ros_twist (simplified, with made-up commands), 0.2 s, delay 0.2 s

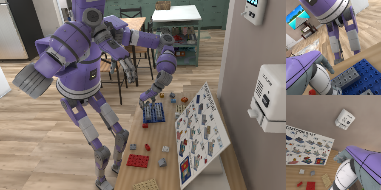R 443 -153 420, 0 0 -100, 100 0 0, 96, tips 15 -12 123, 21 106 124, 4 106 125, -13 107 122. L 328 125 53, 1 1 -100, 77 63 1, 26, tips 15 -18 125, 15 -75 125, 6 -43 74, -10 -40 66. Base. Camera 964 -657 761, -55 65 -52, 79 61 -7

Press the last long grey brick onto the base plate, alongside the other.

right_twist: {linear: {x: 0.000, y: 0.000, z: 0.000}, angular: {x: 0.00, y: 0.00, z: 0.00}}
right_gripper: {position: 0.096}
right_thumb: {thumb_x: 0.000, thumb_y: 0.000, thumb_z: 0.000}
right_index: {index_x: 0.000, index_y: 0.000, index_z: 0.000}
right_middle: {middle_x: 0.000, middle_y: 0.000, middle_z: 0.000}
right_ring: {ring_x: 0.000, ring_y: 0.000, ring_z: 0.000}
left_twist: {linear: {x: 0.001, y: 0.000, z: 0.002}, angular: {x: 0.00, y: 0.00, z: 0.00}}
left_gripper: {position: 0.026}
left_thumb: {thumb_x: 0.037, thumb_y: -0.017, thumb_z: 0.000}
left_index: {index_x: 0.000, index_y: -0.030, index_z: 0.000}
left_middle: {middle_x: -0.003, middle_y: 0.000, middle_z: 0.015}
left_ring: {ring_x: 0.000, ring_y: 0.001, ring_z: 0.007}
cmd_vel: {linear: {x: 0.000, y: 0.000}, angular: {z: 0.00}}
